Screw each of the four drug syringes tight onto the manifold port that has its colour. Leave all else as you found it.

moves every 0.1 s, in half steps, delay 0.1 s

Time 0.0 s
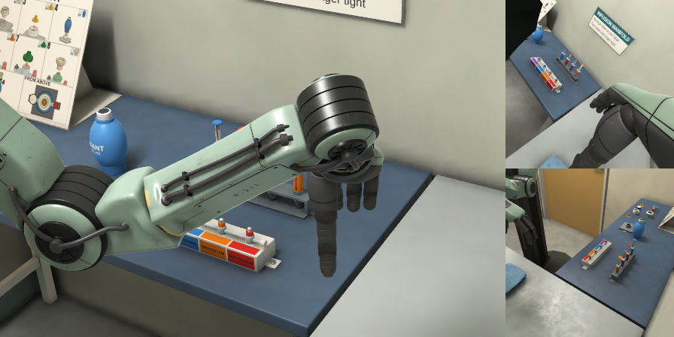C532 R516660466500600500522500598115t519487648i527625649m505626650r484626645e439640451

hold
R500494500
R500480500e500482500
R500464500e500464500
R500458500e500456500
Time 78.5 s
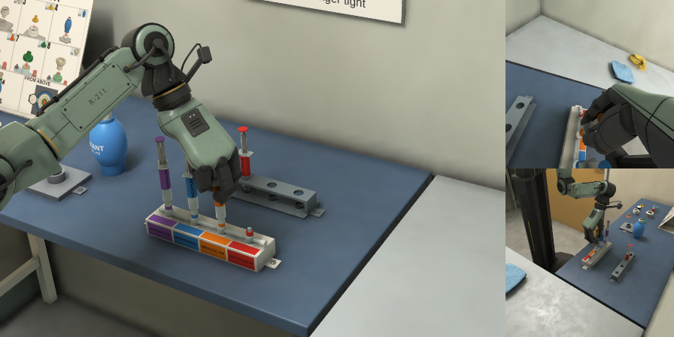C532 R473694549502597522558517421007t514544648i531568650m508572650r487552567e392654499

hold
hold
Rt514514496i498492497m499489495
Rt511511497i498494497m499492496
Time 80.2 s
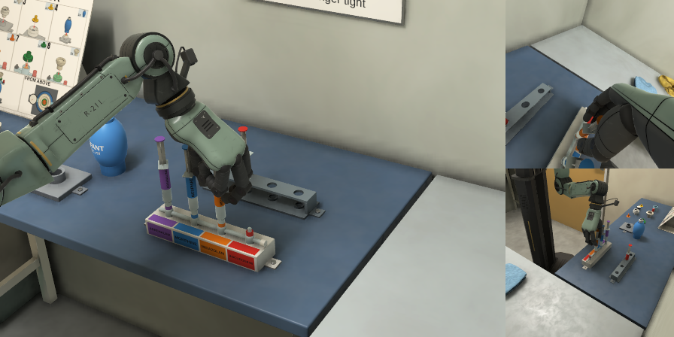C532 R474694549489597521588520456032t520530649i531581650m508581650r487549578e388655494

R501486501500430497500
R503474503500434497500m500502500
R504462502500434497500
R503450500501434499500
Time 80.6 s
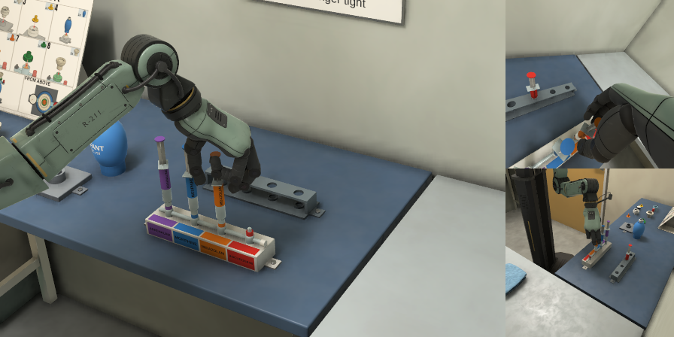C532 R474689549482598512598517507038t519528649i531585650m508585650r487548579e386655491

R501442501503434497500
R503438506503432495500
R502440511503428495500
R504450526506426495500
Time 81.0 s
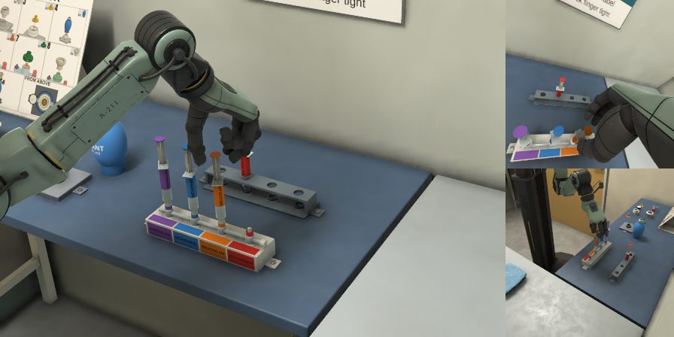C532 R474677550481598504582514555038t519527649i531585650m508585650r487548579e392655492

R510470550509426492500
R516488572512428492500
R518502583516430494500
R521512589516440497500
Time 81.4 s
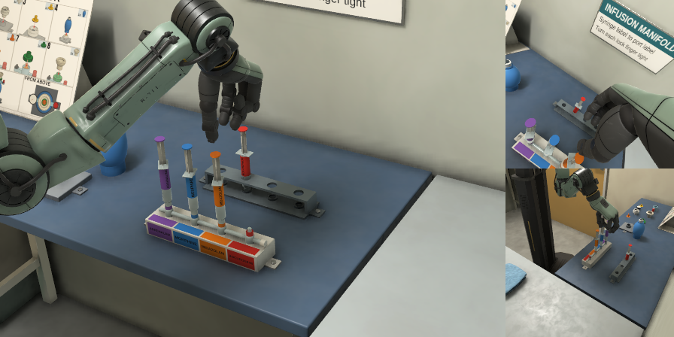C532 R477671562486599501540504592038t519527649i531585650m508585650r487548579e405651498

R523524595511458498500
R523534595507474499500
R518542589
R514542573
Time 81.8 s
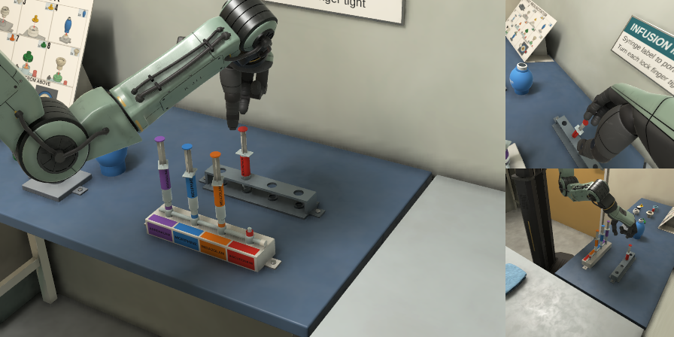C532 R482676582486599504511497599038t519527649i531585650m508585650r487548579e418645507

R507532544
R503520521
hold
hold
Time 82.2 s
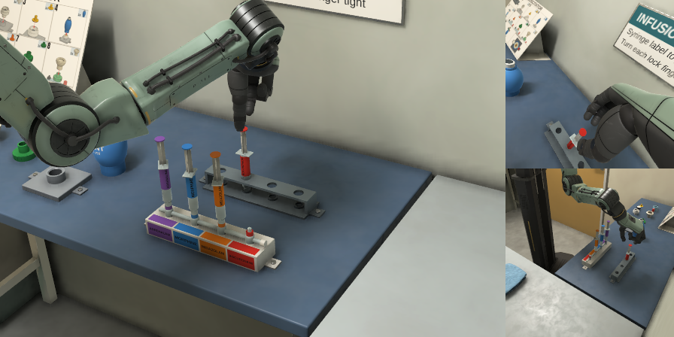C532 R484682591486599505512497599038t519527649i531585650m508585650r487548579e421642512

hold
hold
R500512506494500500500
R501524510489502502500
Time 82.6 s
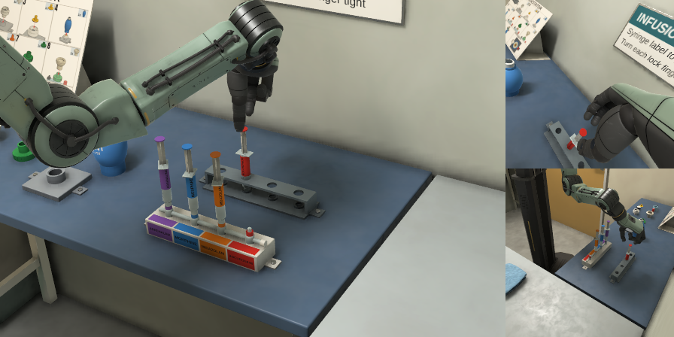C532 R484683591486599504512497599038t519527649i531585650m508585650r487548579e421642512

R501540513486504502500
R502556511487504501500
R501564507
R499566501
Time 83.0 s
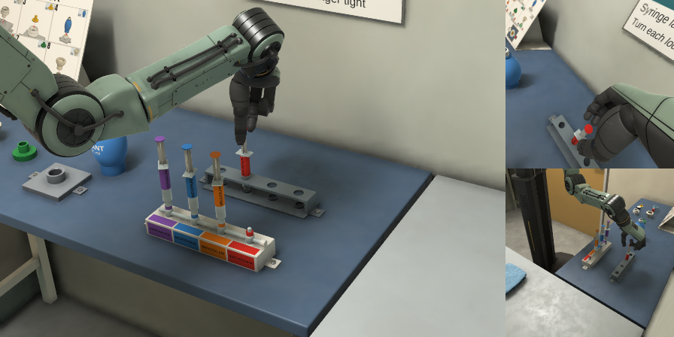C532 R484693593485599495514507599038t519527649i531585650m508585650r487548579e423640516

R499560499
R500550497t500502500i500499500m500498500
R500532497t500505500i500495500m500495500
R499518499t500505500
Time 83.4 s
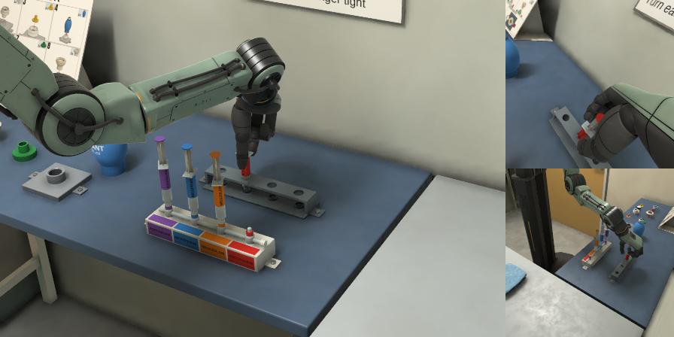C532 R484705593485599495514507599037t519528649i531585650m508584650r487548579e423640516

Rt500505500i500495500m500495500
Rt500504500i500495500m500495500
R500500500t500504500i500495500m500495500
Rt500504500i500495500m500495500
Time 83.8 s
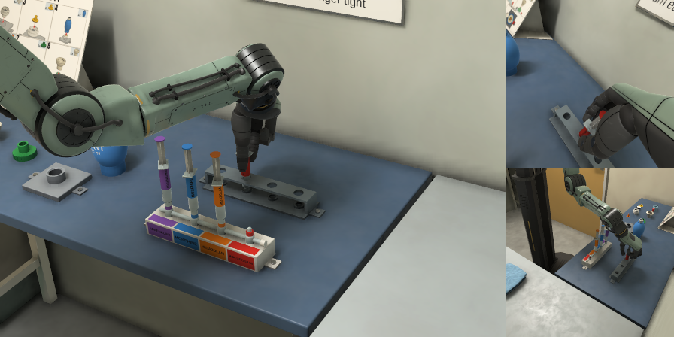C532 R484707593485599495514507599024t519534649i531578650m508577650r487548579e422640516

Rt500504500i500495500m500495500
Rt500504500i500495500m500495500
Rt500504500i500495500m500495500
Rt500504500i500495500m500495500
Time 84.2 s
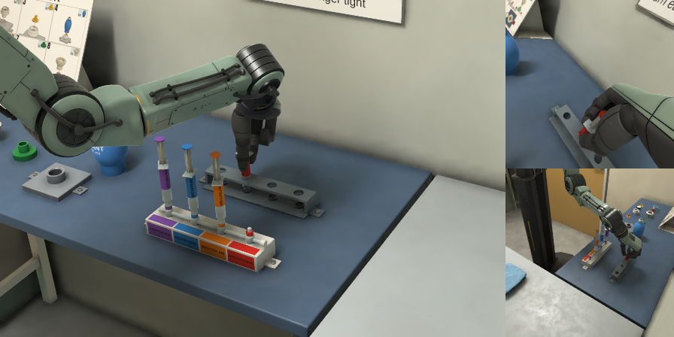C532 R484707593485599495514507599013t520539649i531572650m508571650r487548579e422640516

Rt500502500i500495500m500495500
Ri500499500m500499500
Rt500506498i500499499m500498498
Rt501510497i499497499m500497498r500500497
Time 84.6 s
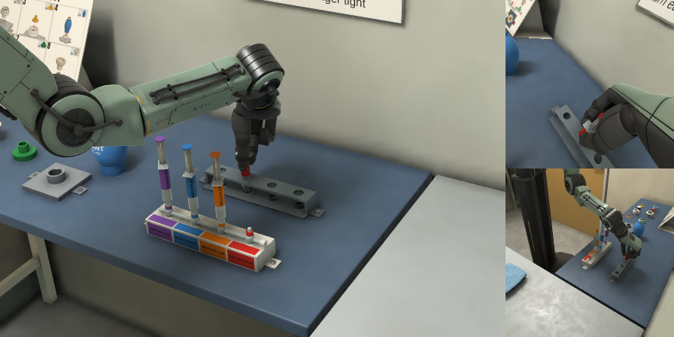C532 R484707593485599495514507599011t520539649i531569650m508569651r487548579e422640516

Rt501512496i499496498m500495497r500500496
Rt501510497i499495498
R500498500t501510497m499494497r500500497
R500490500m499494498r500500497
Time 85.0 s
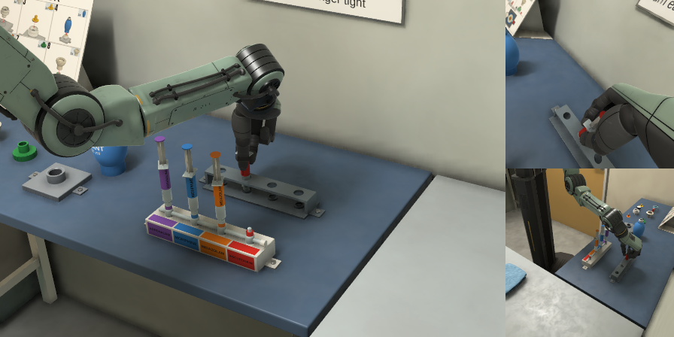C532 R484707593485599495514507599009t520541648i531568650m509569650r487548576e422640516

R500480500r500500497
R500466500r500501497
R499452499r500501497
R495444494
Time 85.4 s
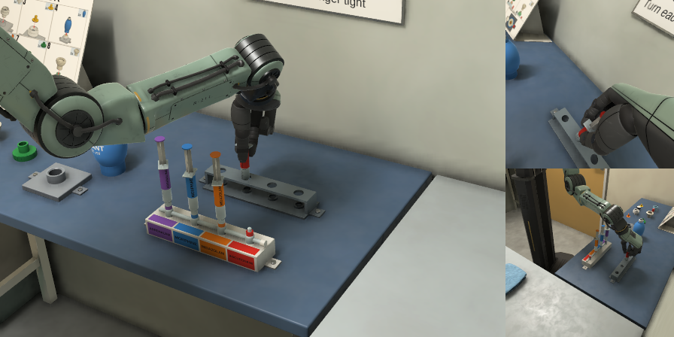C532 R484701593485599496514507599008t520541648i531568650m508568650r487549572e422640516

R492444485499496501500r500501497
R488450468499492501500
R486460451500490500500
R499474433500484500500r500502499
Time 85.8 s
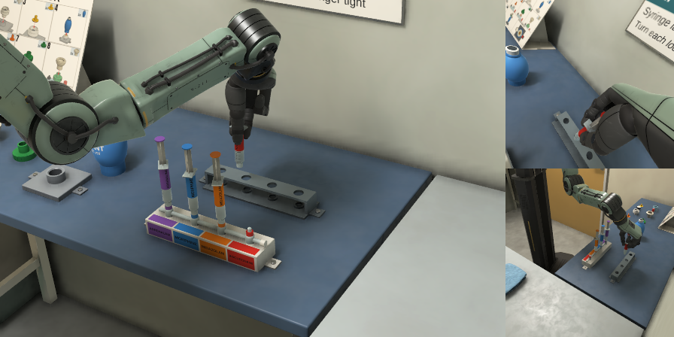C532 R482690588486599495511507599008t520541648i531568650m508568650r487550569e421642514

R519486419499480501500
R535496413500476503500
R544500412500474503500
R544502412499476501500
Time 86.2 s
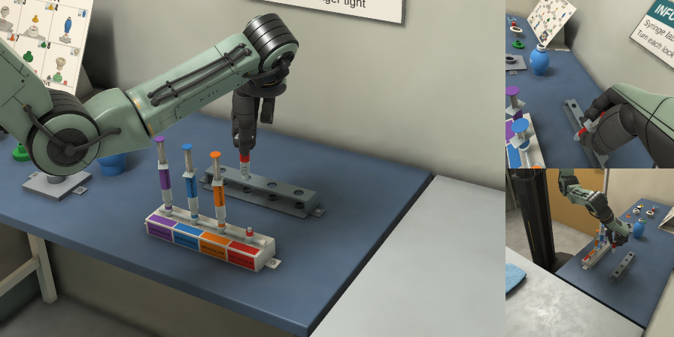C532 R486687570487599493495506600008t520541648i531568650m508568650r487552568e423643508

R533504414499478501500
R513506424499480501500
R494508436497484500500
R485508457497490500500
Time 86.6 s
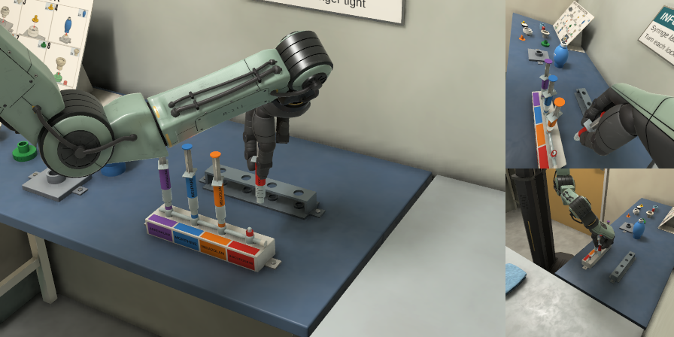C532 R492688552488599491479506598008t520541648i531568650m508568650r487552568e429640502

R486506475
R493502490500498500500
R497502497
hold
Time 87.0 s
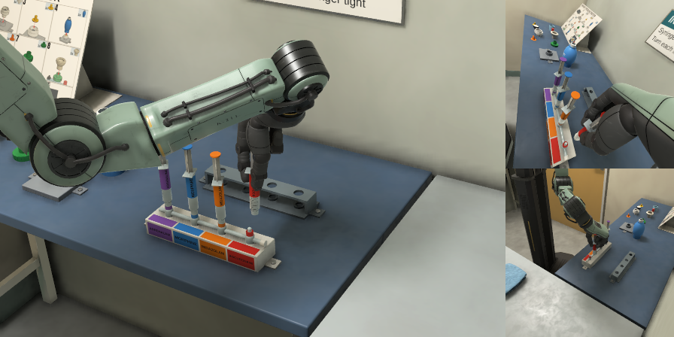C532 R489689547488599490476506597008t520541648i531568650m508568650r487552568e427642500

hold
R497502497499500499500
R493504490
R488504484499500496500
R485506481500500494500
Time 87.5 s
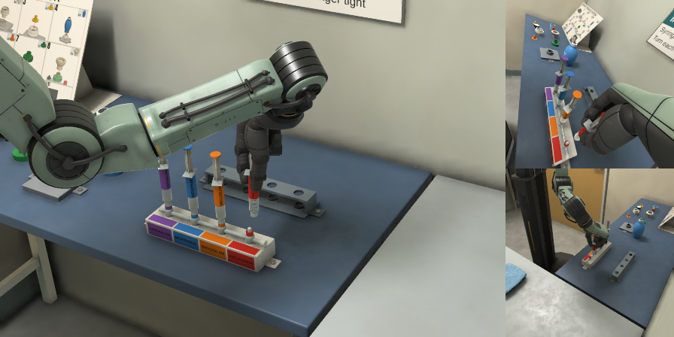C532 R489689546489599490476507597008t520541648i531568650m508568650r487552568e426643499

R485510481502500496500
R491510487500500497500
R495510494
R499510499
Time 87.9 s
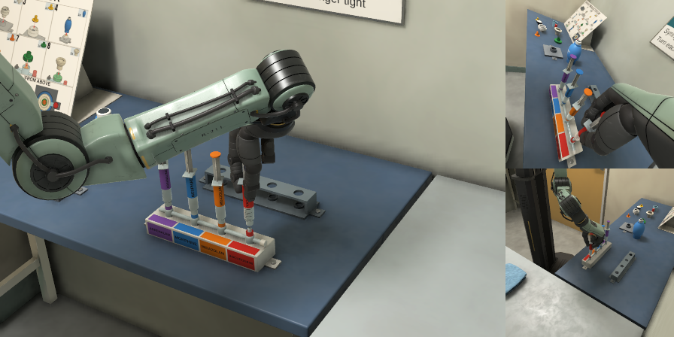C532 R486691542492599490476508597008t520541648i531568650m508568650r487552568e421645497

R500510500
R500508500
R500506500
R500506500
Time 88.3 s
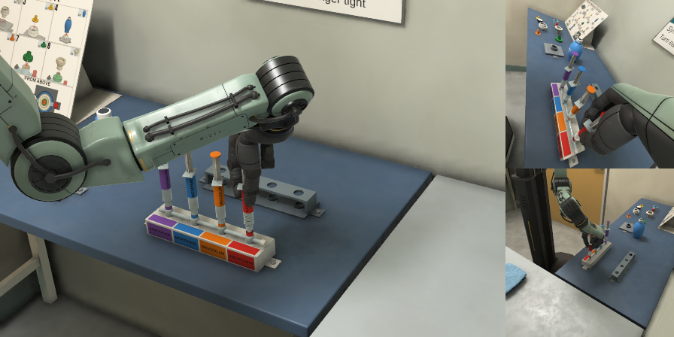C532 R486693542492599490476508597008t520541648i531568649m508568650r487552568e421646497

hold
hold
R500506500500520500500
R500506500500544500500
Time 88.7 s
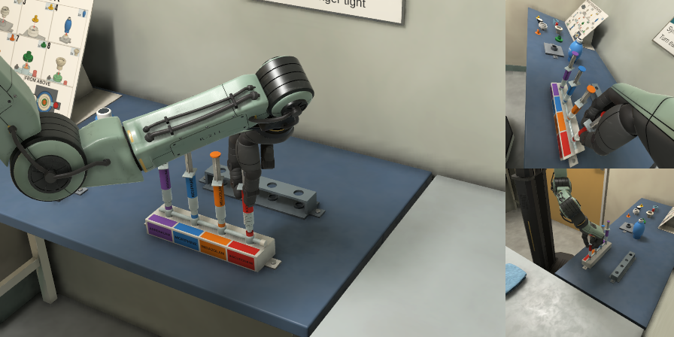C532 R486693542492599490478508597008t520541648i531568649m508568650r487552568e421646497

R500506497500564500500
R500506497499578501500t499510497
R499506499497582503500
R499506499497580503500
